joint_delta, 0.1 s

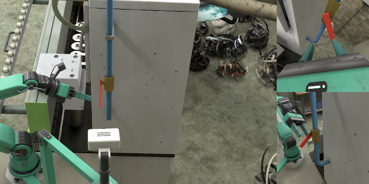R joints 33 -52 129 44 -37, 222 -143 1290, 72 -47 -51, -17 -84 52, 60. Camera -575 -1127 2526, 54 48 -69, 70 -71 5

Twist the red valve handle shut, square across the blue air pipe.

R539467568359451500
